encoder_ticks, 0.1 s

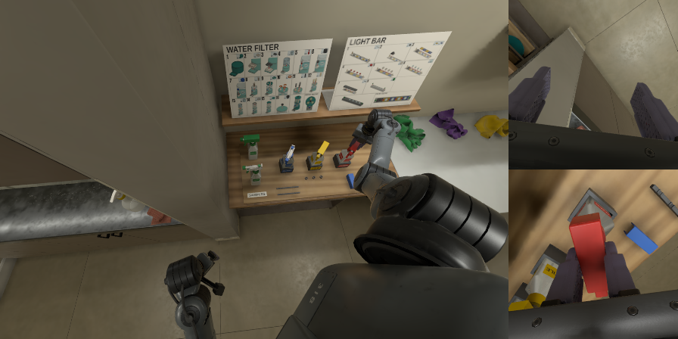R joints 2 32 80 52 -29 -83 -148, 138 -789 1066, 0 0 -100, -100 -8 0, 28. L joints -10 7 -30 120 2 -107 29, 310 91 1148, 0 0 -100, 0 100 0, 94. Torso joints 775. Base. Head -50 65. Camera 199 -47 1886, 28 -33 -90, -77 -64 0
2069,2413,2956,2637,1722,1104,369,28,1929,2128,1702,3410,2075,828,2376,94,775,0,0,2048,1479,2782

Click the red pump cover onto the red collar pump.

2069,2413,2958,2640,1720,1102,369,39,1929,2128,1702,3409,2075,830,2377,94,775,0,0,2048,1480,2782
